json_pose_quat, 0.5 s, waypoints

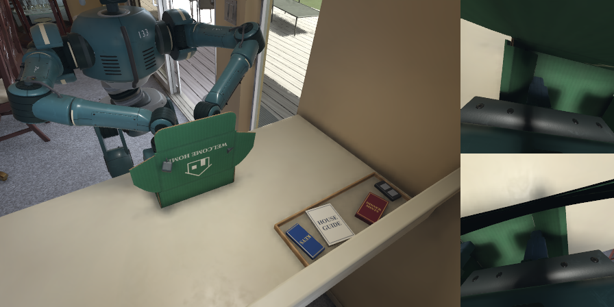R 498 -42 41, 0 -8 -100, -6 -99 8, 0. L 509 114 16, 15 3 -99, -6 -100 -4, 0. Base. Camera 1060 -176 646, -63 40 -66, 51 86 3
{"right": {"position": [0.498, -0.042, 0.041], "rotation": [0.042, 0.999, -0.029, -0.001], "gripper": 0.000}, "left": {"position": [0.509, 0.114, 0.016], "rotation": [0.016, -0.997, 0.030, -0.074], "gripper": 0.000}, "base": [0.000, 0.000, 0.000]}

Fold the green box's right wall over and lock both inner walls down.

{"right": {"position": [0.490, -0.054, 0.023], "rotation": [0.050, 0.994, -0.034, 0.092]}, "left": {"position": [0.502, 0.127, 0.019], "rotation": [0.039, -0.995, 0.026, -0.094]}}
